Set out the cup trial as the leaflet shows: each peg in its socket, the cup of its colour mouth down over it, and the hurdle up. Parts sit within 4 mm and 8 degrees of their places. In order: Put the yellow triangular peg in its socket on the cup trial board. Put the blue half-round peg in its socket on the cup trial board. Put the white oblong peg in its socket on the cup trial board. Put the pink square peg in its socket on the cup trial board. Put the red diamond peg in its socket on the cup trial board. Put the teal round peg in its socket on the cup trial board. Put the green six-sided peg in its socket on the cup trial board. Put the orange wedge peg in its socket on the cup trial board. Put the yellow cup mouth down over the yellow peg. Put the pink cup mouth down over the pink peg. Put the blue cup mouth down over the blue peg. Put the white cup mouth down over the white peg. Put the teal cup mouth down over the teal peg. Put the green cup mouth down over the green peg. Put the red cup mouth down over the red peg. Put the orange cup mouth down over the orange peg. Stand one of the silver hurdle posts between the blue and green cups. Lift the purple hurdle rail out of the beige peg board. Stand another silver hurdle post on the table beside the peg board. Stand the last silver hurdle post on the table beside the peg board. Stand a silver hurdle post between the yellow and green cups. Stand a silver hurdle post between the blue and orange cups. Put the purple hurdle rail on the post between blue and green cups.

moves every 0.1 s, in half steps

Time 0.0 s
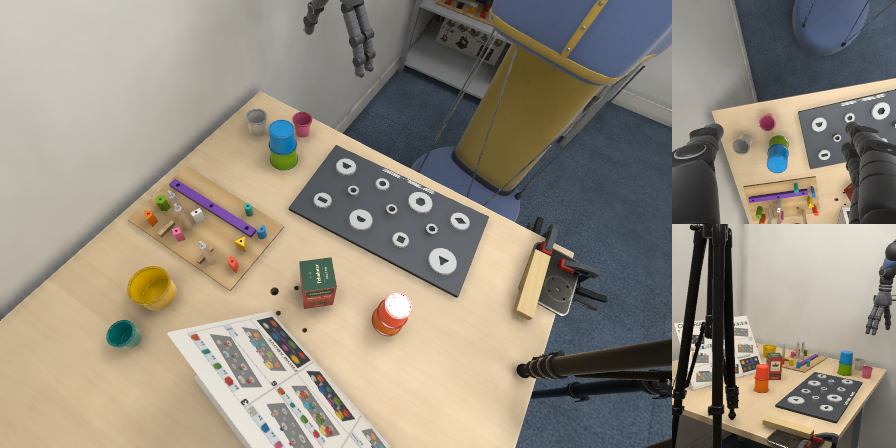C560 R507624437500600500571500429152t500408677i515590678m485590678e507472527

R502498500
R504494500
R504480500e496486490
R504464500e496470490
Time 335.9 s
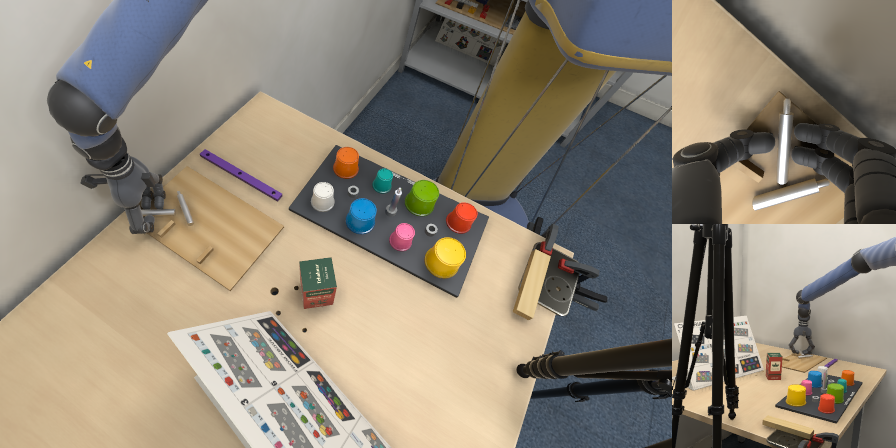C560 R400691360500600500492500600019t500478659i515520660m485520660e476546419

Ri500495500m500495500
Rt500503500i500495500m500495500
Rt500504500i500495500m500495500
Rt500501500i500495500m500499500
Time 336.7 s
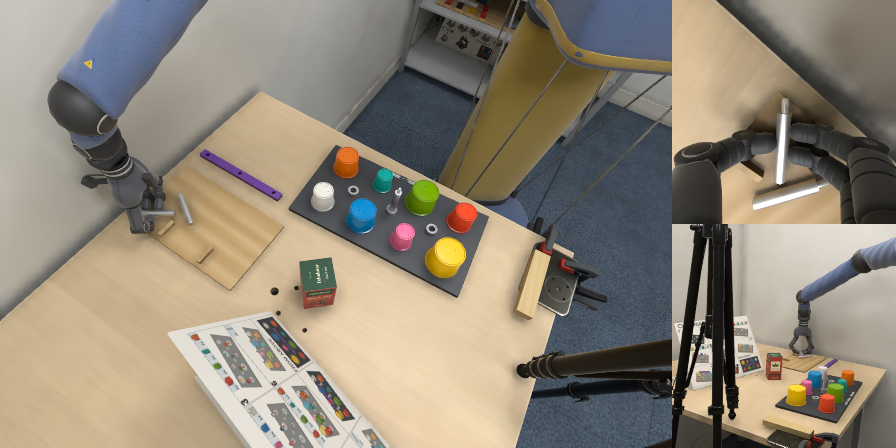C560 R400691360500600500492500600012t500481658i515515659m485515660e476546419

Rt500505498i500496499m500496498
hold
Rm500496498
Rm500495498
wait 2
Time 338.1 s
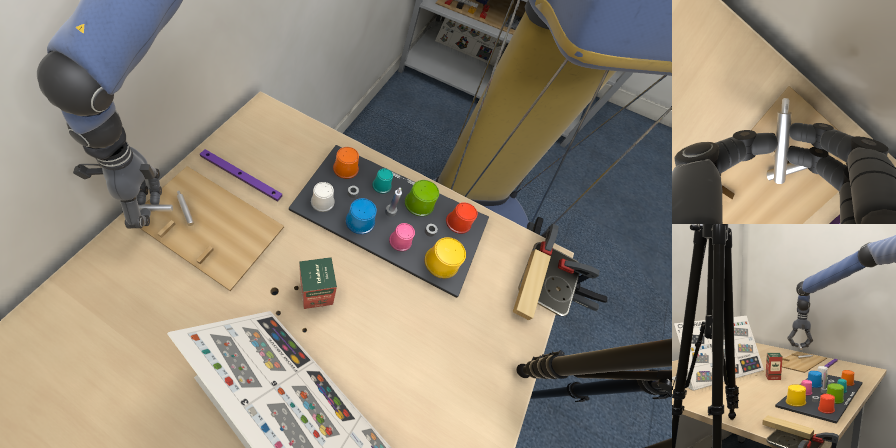C560 R403678356492600499491500600011t500481658i515515660m485514660e475538427

R513468464497496528500
R511474458497496532500
R511476456497496534500
R511480454495496536500
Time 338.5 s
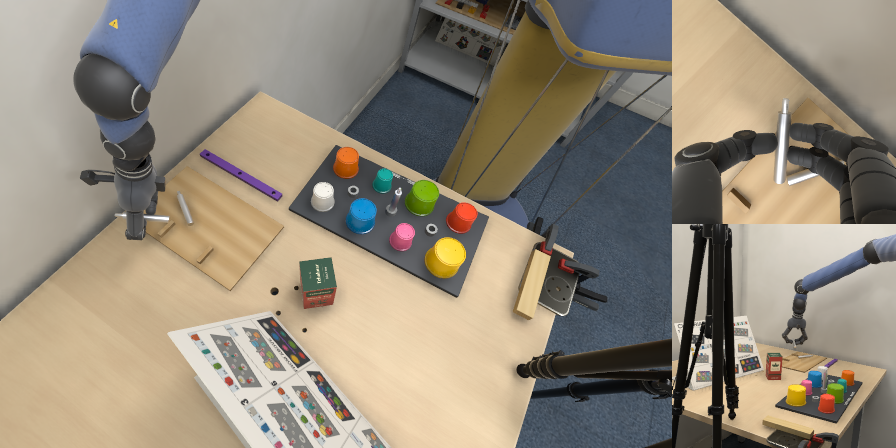C560 R404673346468595497488499599011t500481658i515515660m485514660e474534432

R509484458493496536500
R509486458493496538500
R509486458495496538500
R509486456495496538500
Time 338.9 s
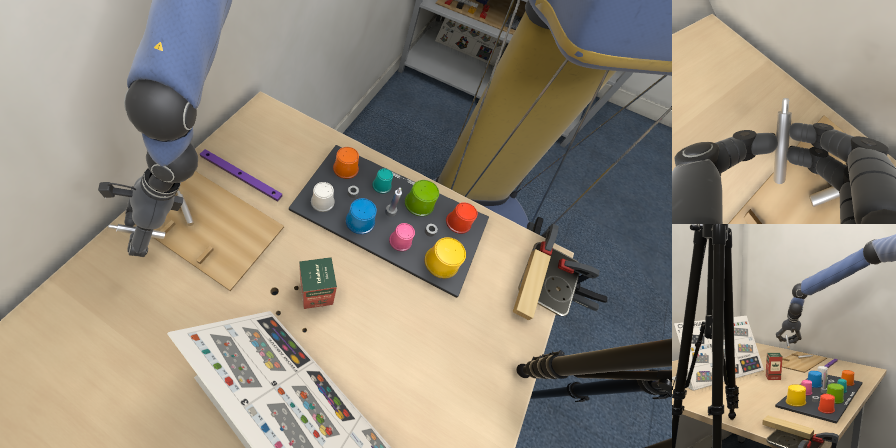C560 R405670336443582491485500599011t500481658i515515660m485514660e474534432

R509488456493496538500
R509488456493494540500
R507488454493494540500
R507488456493496540500
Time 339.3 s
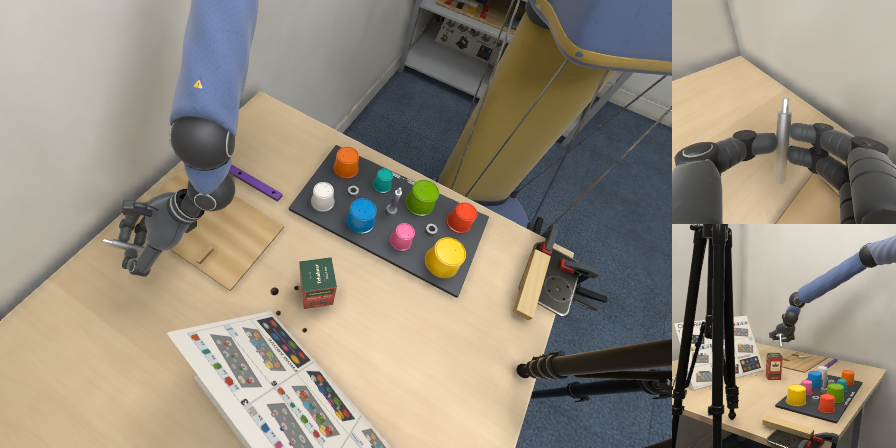C560 R405667325423562485481500598011t500481658i515515660m485514660e475539427

R509490456491496540500
R507492458491494538500
R505494464493494534500
R505498470493496530500
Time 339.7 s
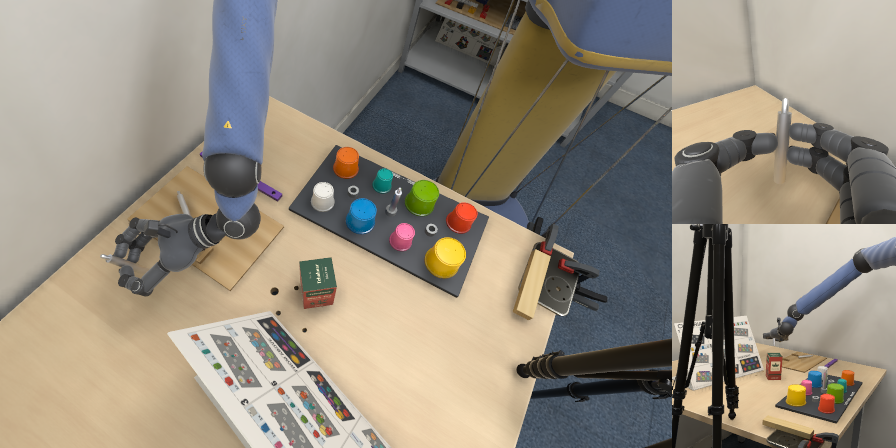C560 R406665316410539480479500598011t500481658i515515660m485514660e476546420

R505500474493496528500i500495497m500496498e511534450
R506504476495496526500e513534448
R502504478494496524500
R502512482494496524500
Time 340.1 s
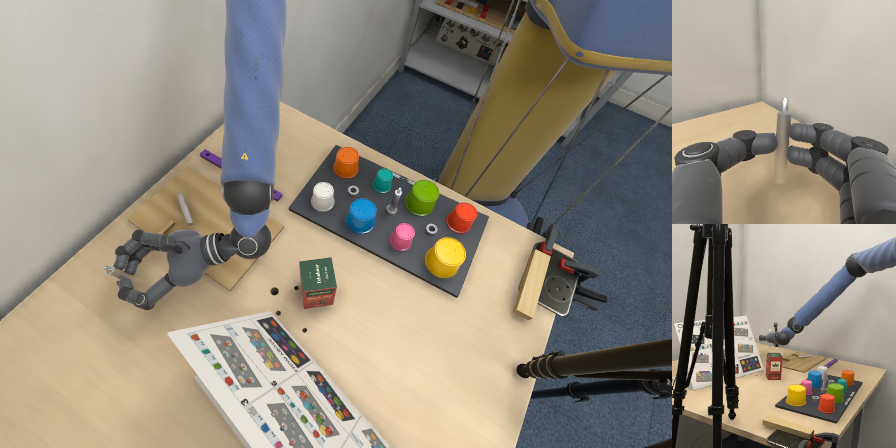C560 R406667310405521477477500597011t500481658i515514659m485514660e478552411

R504522480493498526500
R504532482493498526500
R504534488494498520500
R504530496496498514500
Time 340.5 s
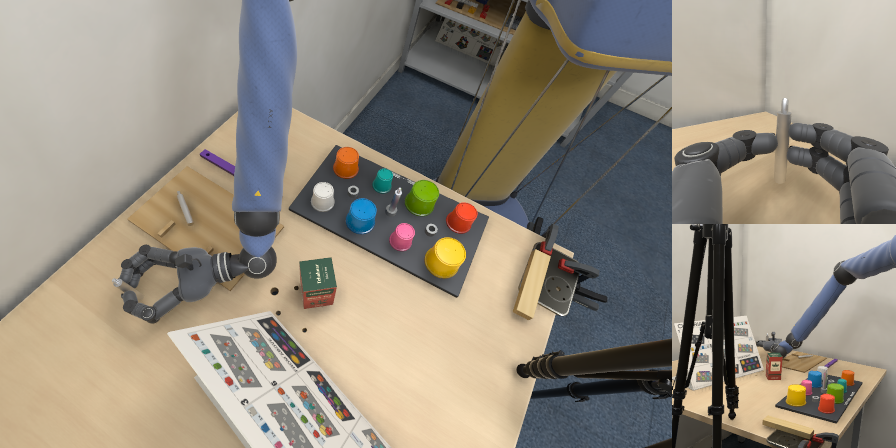C560 R406674307403505476476500597011t500481658i515514659m485514660e483561396

R504522504498498508500
R504512504500500504500
R502504502500500502500
hold
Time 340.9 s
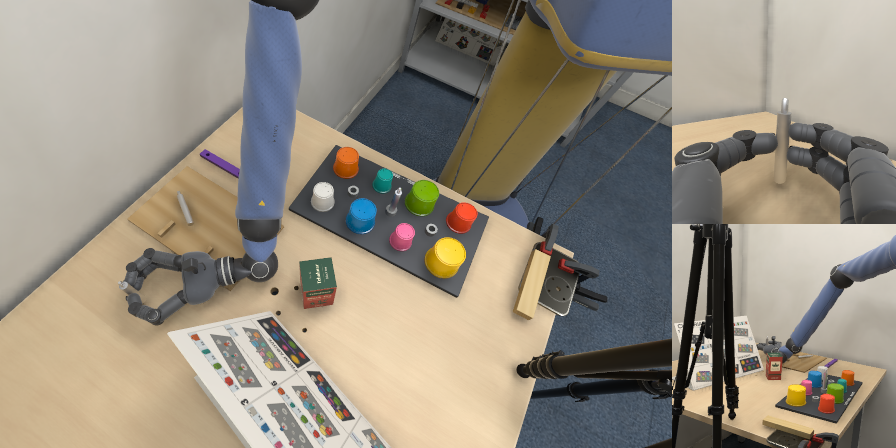C560 R407677307403502475475500597011t500481658i515514659m485514660e486566392

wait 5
R502492502
hold
hold
hold
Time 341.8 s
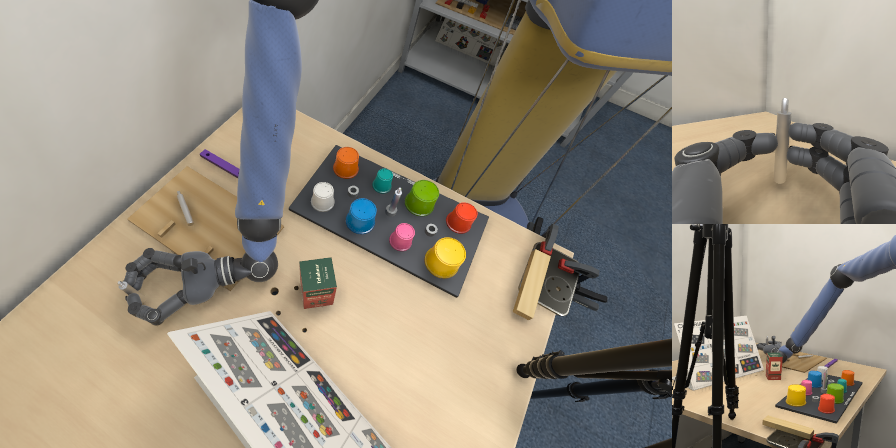C560 R407677307403502475475500597011t500481658i515514659m485514660e486566392

R502498502
R502502502
R502506502
R502506502
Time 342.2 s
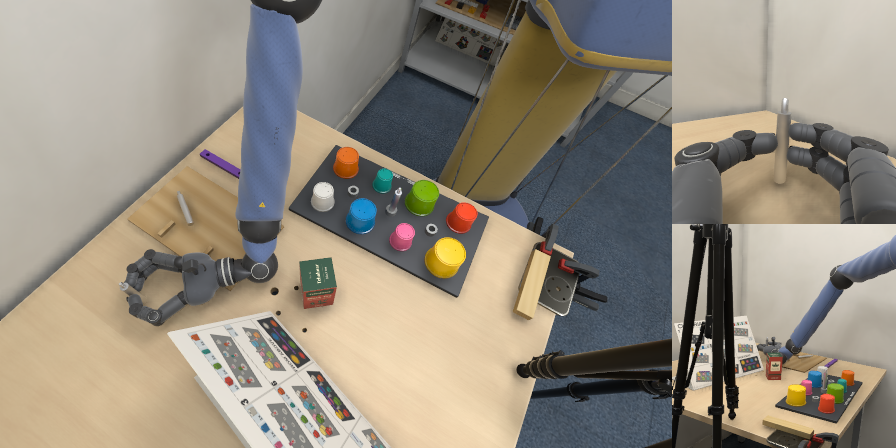C560 R407679307403502475475500597011t500481658i515514659m485514660e486567392

R502506502
R502504502
R502504502
R502494502
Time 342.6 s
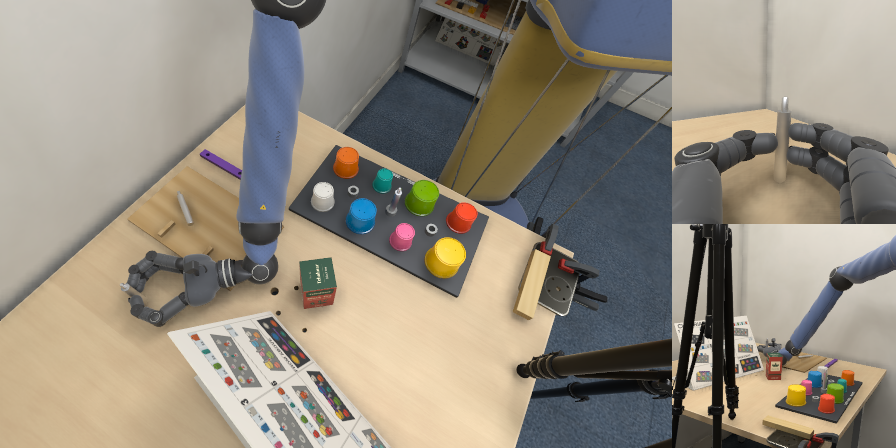C560 R407680307403502475475500597010t500481658i515514659m485514660e487569391

Rt500504499i500496499
hold
hold
hold
hold
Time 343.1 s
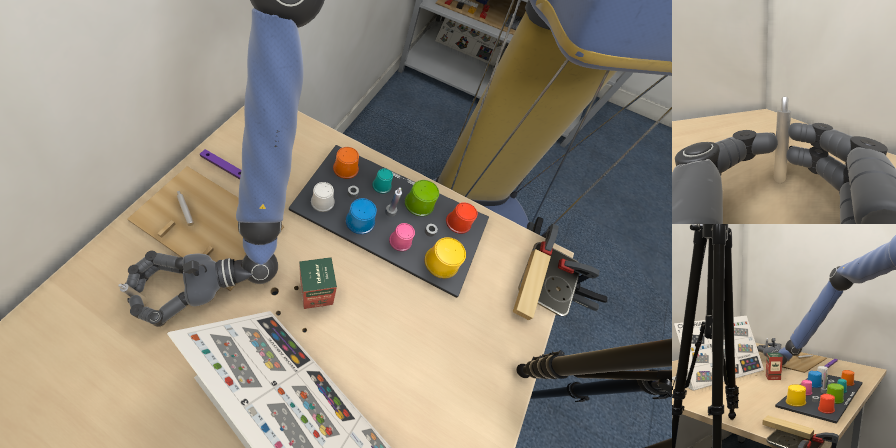C560 R407680307403502475475500597011t500481659i515514660m485514660e487568391

R502492500t500503499i500498499m500497499
Rt500501500i500499500m500499500
Rt500499500i500501500m500501500
Rt500497500i500503500m500503500
